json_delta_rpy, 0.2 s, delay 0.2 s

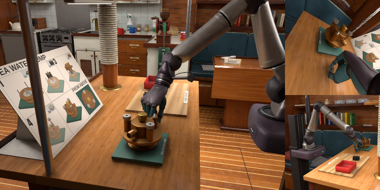R 509 185 20, 0 0 -100, 40 92 0, 9, tips 16 30 124, 16 64 125, 7 45 63, -10 43 56, -22 42 51. Base. Camera 342 964 432, 25 -90 -36, -96 -27 1

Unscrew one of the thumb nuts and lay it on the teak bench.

{"arm": {"grip": 0.15, "thumb": {"thumb_x": -0.1, "thumb_y": -5.8, "thumb_z": 0.5}, "index": {"index_x": -0.4, "index_y": 5.7, "index_z": 0.5}}}
